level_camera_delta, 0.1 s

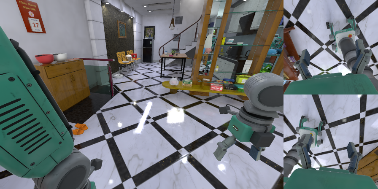R 287 319 246, 0 100 0, 100 0 0, 95. L -144 422 134, 0 100 0, 100 0 0, 116. Base. Head 0 24. Camera 1256, 0 41 91, 100 0 0

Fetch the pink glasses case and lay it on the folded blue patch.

R500500500 L500500500 B552499500
